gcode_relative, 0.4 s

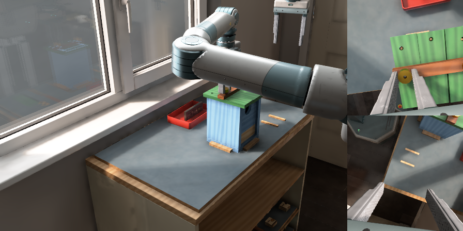R 462 -387 363, 0 0 -100, 99 12 0, 90. L 562 -26 266, 0 0 -100, -11 -99 0, 29. Base. Camera -33 1121 816, 52 -72 -45, -82 -57 -4

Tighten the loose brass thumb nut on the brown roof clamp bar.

T2 G91 G1 X-0.1 Y0.4 Z-0.1 A0.2 B0.0 C47.9 S44.0
